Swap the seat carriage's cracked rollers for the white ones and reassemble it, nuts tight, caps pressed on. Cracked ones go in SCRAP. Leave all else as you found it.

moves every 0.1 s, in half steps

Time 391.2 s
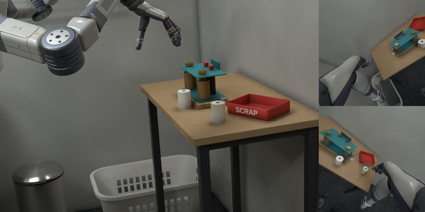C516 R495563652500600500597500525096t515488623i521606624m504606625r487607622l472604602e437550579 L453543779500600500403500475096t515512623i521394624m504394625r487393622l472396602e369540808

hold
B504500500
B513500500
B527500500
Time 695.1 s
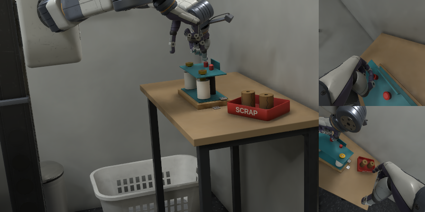C516 R519569664500600499597501525058t514497625i515596626m507544574r490540566l478539559e483515575 L536597738500600499501499400000t515459606i519450607m507454560r490457554l478457549e481533771

L500500500500502500500t502500498i501499498m500501501r500500501l501501501
L500500500500504500500t501508501i499489501m500502507r500501504l501502505
Lt500516501i498482502m499502511r500503508l501503508
Lt500516503i498483502m499501508r500502506l501502508
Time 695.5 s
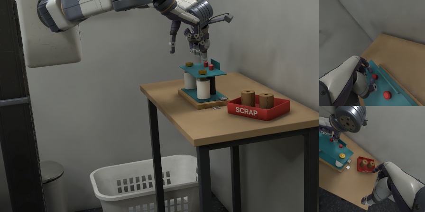C516 R519569664500600499597501525058t514497625i515596626m507544574r490540566l478539559e483515575 L536597738500600499499499400009t517470606i519436608m506457569r490459560l479460556e480533771

Lt500510501i498490500m500500506
Lt500503500i498497500m500500504r500500502l500500502
Lr500500502l500500501
Lr500500502
L500508500500502500500t500499500i500501500r500500502
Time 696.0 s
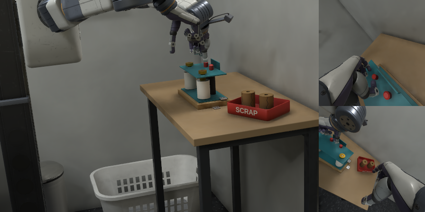C516 R519569664500600499597501525058t514497625i515596626m507544574r490540566l478539559e483515575 L536597738500600500499500400017t517476607i517430608m506457574r490459564l479461559e480532771

L498520500
L498526500500504500500r500500502
L500524500
L500518500
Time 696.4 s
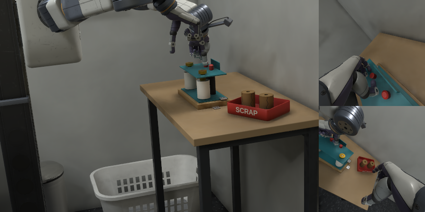C516 R519569664500600499597501525058t514497625i515596626m507544574r490540566l478539559e483515575 L536601738500600499497499400016t517475607i517431608m506457574r490459566l479461559e480535771

L500512500
L500506500
hold
hold
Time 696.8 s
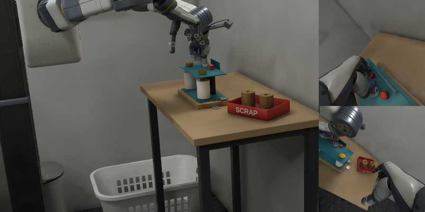C516 R519569664500600499597501525058t514497625i515596626m507544574r490540566l478539559e483515575 L536602738500600499497499400016t517475607i517431608m506457574r490459566l479461559e480536771

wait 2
L498500500502498500500t501495500i501505500
hold
Li500505500
L500500500500498500500i500505500
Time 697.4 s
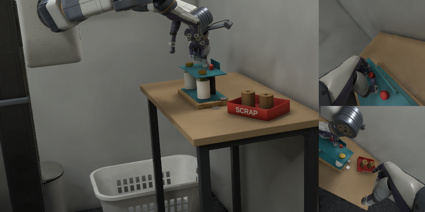C516 R519569664500600499597501525058t514497625i515596626m507544574r490540566l478539559e483515575 L536602738500600500498500400009t518471607i518436608m506457574r490459566l479461559e481536771

Lt500499500i500505500
Lt500498500i501505500
Lt500497500i501506500
Lt500498499i500501499
Lt500497498i500504497m500500499r500500499l500500499
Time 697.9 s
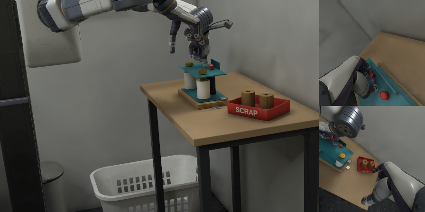C516 R519569664500600499597501525058t514497625i515596626m507544574r490540566l478539559e483515575 L536602738500600500499500400005t517469607i518441609m506457574r490459566l479461559e481536771

Lt501492496i502508495m500500497r500500497l500500497
Lt501489494i502511493
Lt501490495m500500497r500500497l501499497
Lt501489495i502513493m500500497r500500497
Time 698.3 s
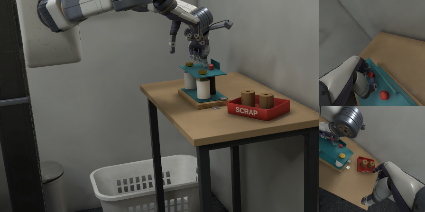C516 R519569664500600499597501525058t514497625i515596626m507544574r490540566l478539559e483515575 L536602738500600500499500400003t518467606i518441608m506457570r490459563l479460556e481536771

Lt501493497i502510496m500500497l501499498
Lt500496498i501507497m500500497r499500497l500500498
Lm500500497l500500498
Lm500500497r500499497l500500498
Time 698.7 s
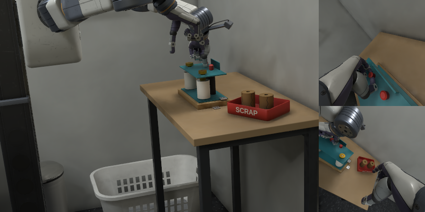C516 R519569664500600499597501525058t514497625i515596626m507544574r490540566l478539559e483515575 L536602738500600501499501400003t517467607i518441608m506457566r490459559l479460553e481536770

L500498500m500500497r500499497l500499498
L500496500500496500500
Lt501496498m500499498r500499498l500499499
L500494500t501495497
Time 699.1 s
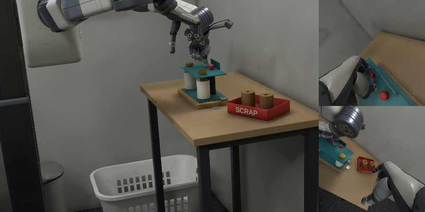C516 R519569664499600499597501525058t514497625i515596626m507544574r490540566l478539559e483515575 L536602738499600501500501400004t517468607i518441609m506456563r490458557l478458551e481536770

L500492500t501494496i502509495m500498499r500499499
Lt501493496i502510495
Lt501491496i502511494
Lt501490495i502512493
Lt501489494i503513492
hold
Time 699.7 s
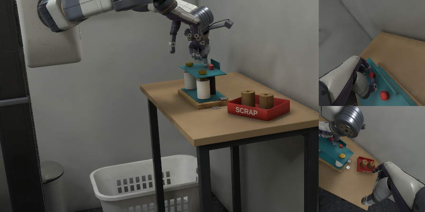C516 R519569664499600499597501525058t514497625i515596626m507544574r490540566l478539559e483515575 L536602738499600501500501400004t517468607i521442609m506455563r490458556l478458551e481536770

hold
L502494499500502498500t501491495i499510493
L502494499500504498500t500497499i498504498
Lt500501500i498499500
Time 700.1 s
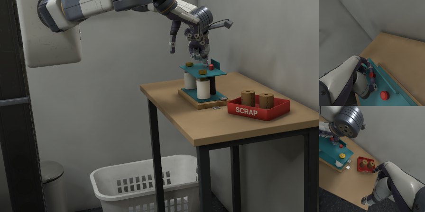C516 R519569664500600499597501525058t514497625i515596626m507544574r490540566l478539559e483515575 L536602738500600501499501400005t517468608i521441610m506455563r490458556l478458551e481536770

Lt500504500i499497500
Lt500505500i500495499
L500498500t499515499i499482498m500501505r500500503l500501501
L500486500t498519508i497474509m500502507r500501504l501502505
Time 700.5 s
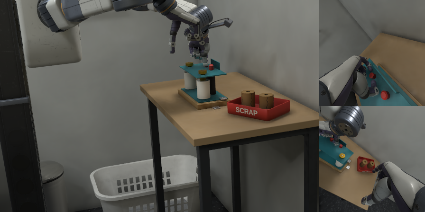C516 R519569664500600499597501525058t514497625i515596626m507544574r490540566l478539559e483515575 L536601738500600501499501400023t517479608i520428610m506455566r490458558l478459552e481535771

L498472501500502502500t499522515i496470516m500502507r500500505l500501504e499476506
L493458504500508500500t500519515i496481513m500500506r500500504l500501502
L485454513500516500500t501513508m500500504r500500503l500500502
L467450529500532500500t499506502m500500503e475444562
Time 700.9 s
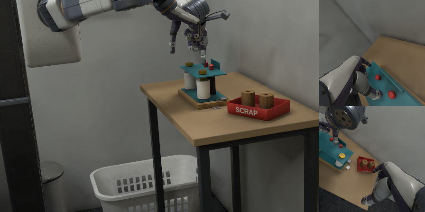C516 R519569664499600499597501525058t514497625i515596626m507544574r490540566l478539559e483515575 L534593739500600501492501400057t516502624i516403625m506457573r490458563l478460556e480530774

L448448546500546500500r500500502e457428591
L430446562500558502500l500500502e434426616
L420446570500564502500r500501501e418440625
L415450573500566502500i499500500r500501501e401454627
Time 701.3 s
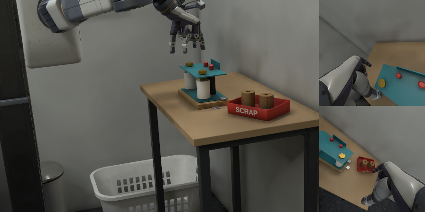C516 R519569664500600500597501525058t514497625i515596626m507544574r490540566l478539559e483516575 L521583751500600501455501411058t515503624i516403625m506457574r490459565l478460558e469517793

L414452570500566500500l501500501e385466623
L414456570500566500500r500501501
L412456570500566500500
L413460572500566502500l500501501
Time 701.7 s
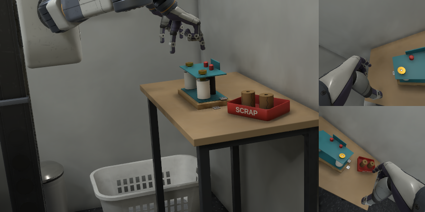C516 R519569664499600500597501525058t514497625i515596626m507544574r490540566l478539559e483516575 L505574764501600500422501438058t515503624i515403625m506457574r490460566l479460559e444513816

L415464573500564502500
L425474565500556500500
L438482553500546500500
L457490537500532500500
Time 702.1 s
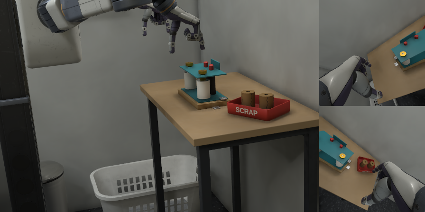C516 R518569664500600499597501525058t514497625i515596626m507544574r490540566l478539559e483516575 L491570776501600500405501469058t515503624i515403625m506457574r490460566l479461560e413519829

L472494524500522500500
L487498511
L495500505
hold
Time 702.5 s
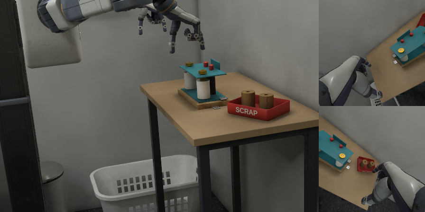C516 R519569664500600499597501525058t514497625i515596626m507544574r490540566l478539559e483515575 L488569778501600500403501475058t515503624i515403625m506457574r490460566l479461560e404522831

hold
hold
hold
hold
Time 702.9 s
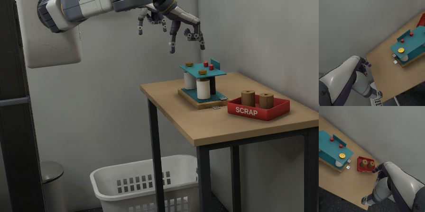C516 R519569664500600499597501525058t514497625i515596626m507544574r490540566l478539559e483515575 L488569778501600500403501475058t515503624i515403625m506457574r490460566l479461560e404522831

hold
hold
hold
hold
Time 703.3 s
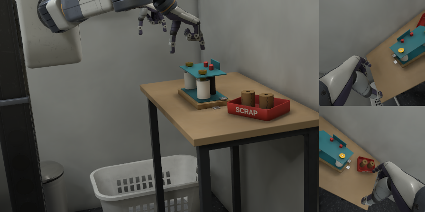C516 R519569664500600499597501525058t514497625i515596626m507544574r490540566l478539559e483515575 L488569778501600500403501475058t515503624i515403625m506457574r490460566l479461560e404522831

done
